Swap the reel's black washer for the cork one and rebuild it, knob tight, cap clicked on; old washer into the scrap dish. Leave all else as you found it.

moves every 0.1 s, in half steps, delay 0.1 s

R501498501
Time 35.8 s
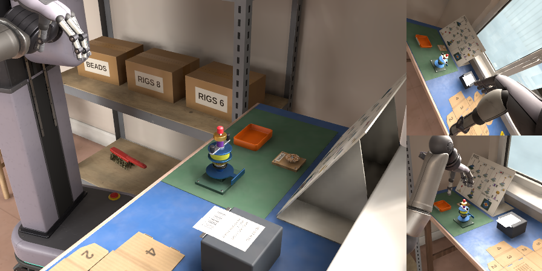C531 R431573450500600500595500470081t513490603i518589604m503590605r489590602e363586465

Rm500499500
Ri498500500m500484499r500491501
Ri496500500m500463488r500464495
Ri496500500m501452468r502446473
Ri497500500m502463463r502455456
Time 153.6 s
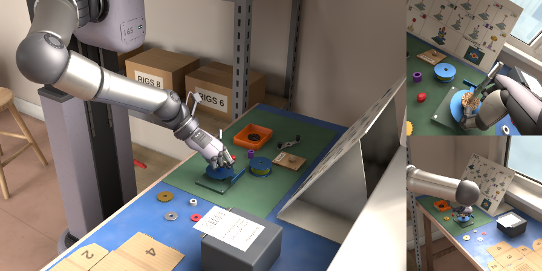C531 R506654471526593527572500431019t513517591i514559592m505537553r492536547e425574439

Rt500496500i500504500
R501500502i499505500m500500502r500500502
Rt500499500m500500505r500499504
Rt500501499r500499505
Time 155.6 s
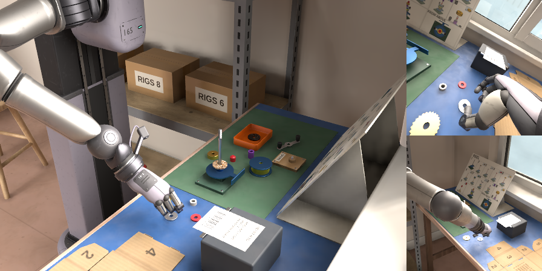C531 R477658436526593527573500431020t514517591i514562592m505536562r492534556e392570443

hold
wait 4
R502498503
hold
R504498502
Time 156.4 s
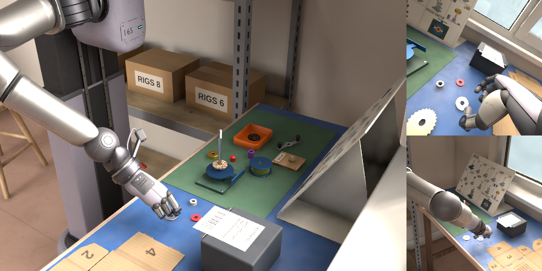C531 R477659435526593527572500431020t514517591i514562592m505537562r492534556e392570443

hold
hold
hold
R507514507
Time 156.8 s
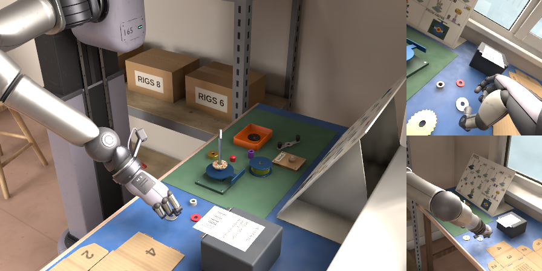C531 R477659435526593527572500431020t514517591i514562592m505537562r492534556e392570443

R513528515
R515538514
R510538510
R503526505
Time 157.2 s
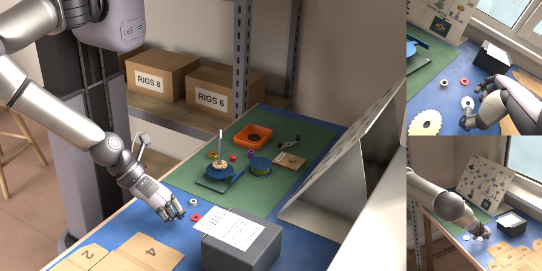C531 R479663437526593527572500431020t514517591i514562592m505537562r492534556e395571442

Rt500505500i500496500
R501504502t501505500i501495500
Ri501495500
Ri501495500
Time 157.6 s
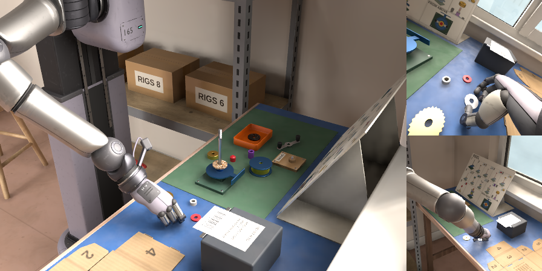C531 R479666437526593527572500431015t514520591i514559592m505537562r492534556e397573442

Rt500502500i500495500
Rt500498499i500499499
Rt499502498i500496498m500500498r500500498
Rt500506497i501494497m500500497
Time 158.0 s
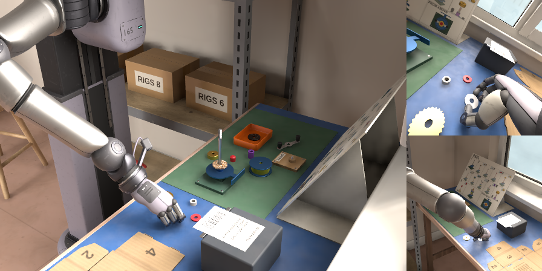C531 R479666437526593527572500431014t514520591i514556592m505537562r492534556e397573442

Rt500507497i501494497r500500497
R502490503t501509497i502491497m500500497
R506476508m500500497r500500498
R514454517r500500498e485484503
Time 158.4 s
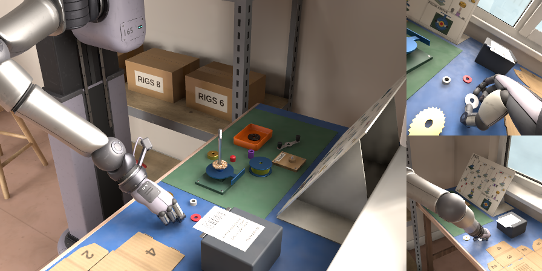C531 R479665437526593527572500431013t514521591i515557592m505537559r492534553e397573442

R527430532500502500500m500500497r500500498
R539414549
R548406562i501491496m500500497r500500498
R554406567
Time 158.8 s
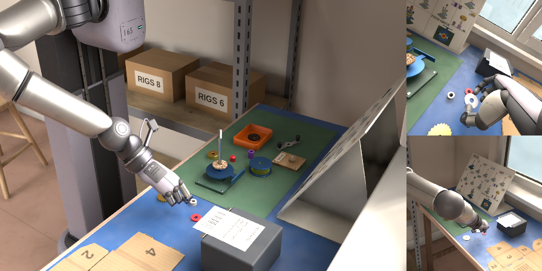C531 R484654442526593526572499430013t514521591i515556592m506537556r492534551e395570442

R556406571
R558408574m500501499r500501498
R561412577
R566420581e569468487
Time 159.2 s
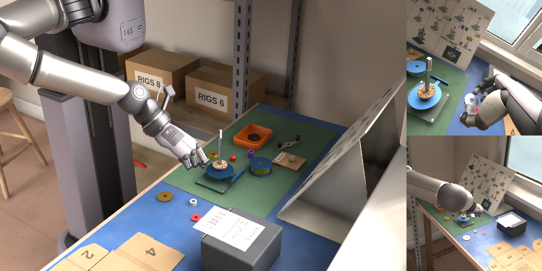C531 R493639454526593527572500430013t515521591i515556592m506537554r492535549e399565441

R568430584
R563448580m500500499r500501499
R554470567
R539488549
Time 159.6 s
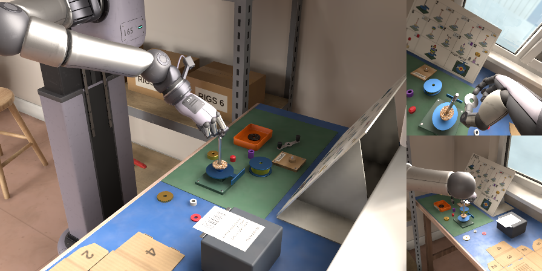C531 R503629466526593527572500430014t515521591i515556592m506538553r492535547e411560439

R522496528502500499500
hold
hold
hold
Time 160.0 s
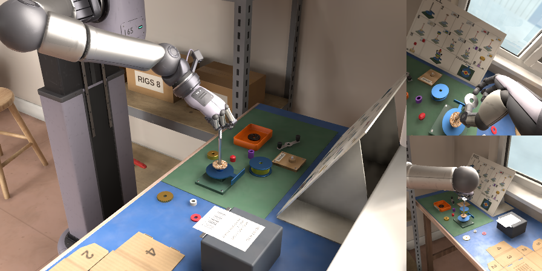C531 R507628471526593527572500430014t515521591i515556592m506538552r492536547e419558439

R499504503
R497510502
R497516502
R497522502
R498536501
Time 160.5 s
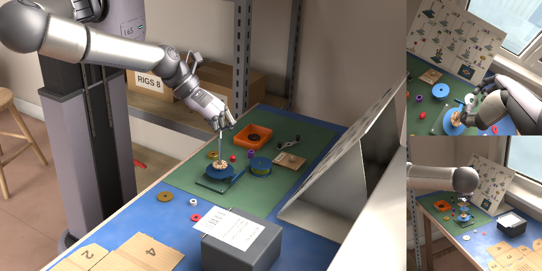C531 R507629471526593527572500431014t515521591i515556592m506538552r492536547e419559439

R499552503
R499568503
R501580502
R499584503
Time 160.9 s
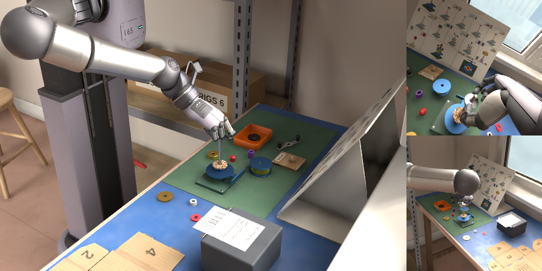C531 R507637471526593527572500431014t515521591i515556592m506538552r492536547e422562439

R499584503e524550503
R499568503e517544503
R499550503t500506498i500493497e511532502
R500528500t500502499i500497499e507520503
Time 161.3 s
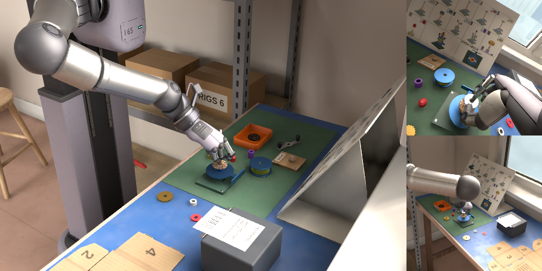C531 R507650471526593527572500431014t515521591i515556592m506538552r492536547e426570439

Rt500499500i500501500e504510502
Rt500498500i501502500
Rt499496500i500504500
Ri499505500m500499503r500499502
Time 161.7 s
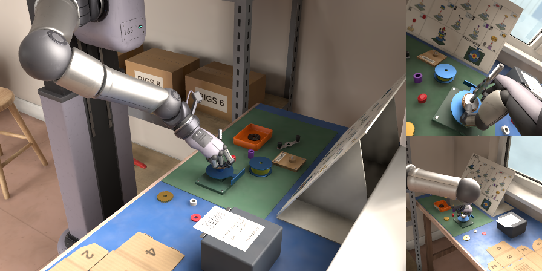C531 R507654471526593527572500431015t515520591i515557592m506538552r492536547e427572439

Rt499498500m500500505r500499504
Rm500500505r500499505
Rt500501499i500500499m500500505r500499505
Rm500500505r500499504
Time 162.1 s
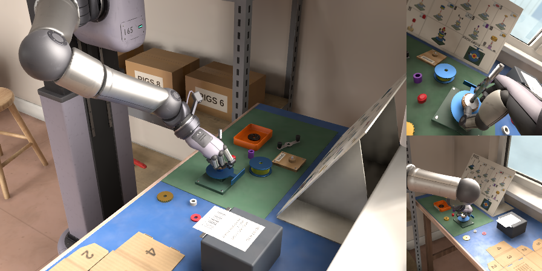C531 R507654471526593527572500431020t514517591i514562592m506537557r492535550e427572439

Rr500499503
R498486497m500500503
R493474486t500501500r500500501
R480472453t500503500i500497500
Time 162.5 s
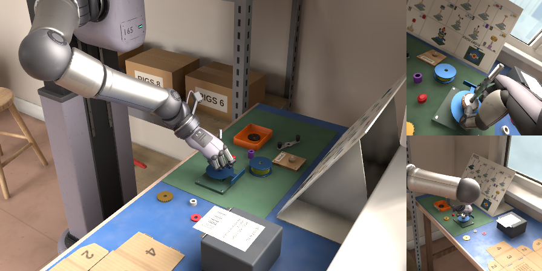C531 R506653471526593527572500431019t514518590i514561591m506537562r492534555e426572439

R464480420t500502500i500498500
R452496392t500503499i500497499e410486499
R446510377t500499500i500500501
R444524371498500501500t500500501
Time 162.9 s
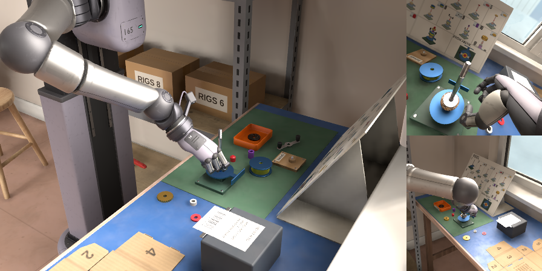C531 R502650460526593527572500431015t514520590i514559591m506537562r492534555e416568438

R447534374t500499501i500501501
R453536394
R463532419
R476522451
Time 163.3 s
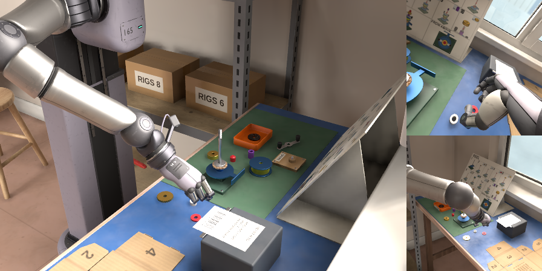C531 R493655440526593527572500431016t514520591i514559592m506537562r492534555e407568439

hold
hold
R499500498500500500500
hold
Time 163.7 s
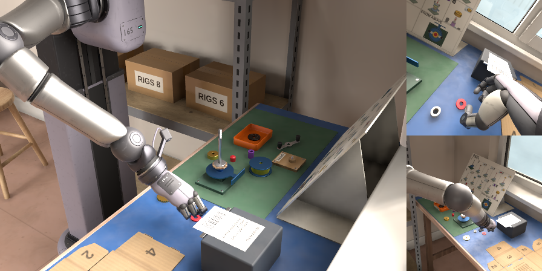C531 R490658434526593527572500431016t514519591i514559592m506537562r492534555e406568439

hold
R501498502
R507506507
R516522516
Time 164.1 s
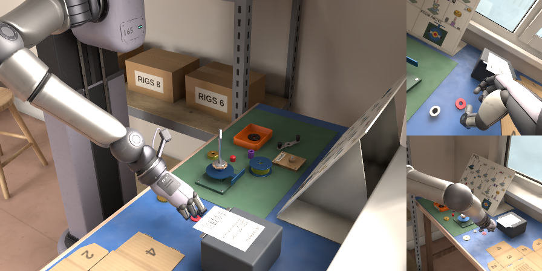C531 R490658433526593527572500431016t514519591i514559592m506537562r492534555e406568439

R517538517
R515544514
R506538508
R502522503
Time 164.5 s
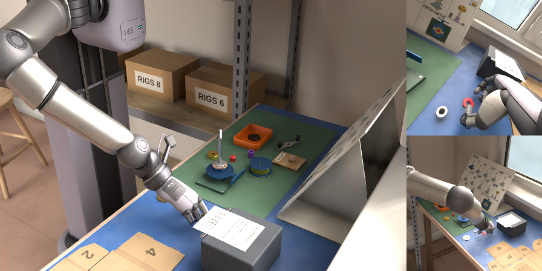C531 R492664435526593527572500431016t514519591i514559592m506537562r492534555e409572439

Rt501505500i501494500
hold
hold
Ri500494500
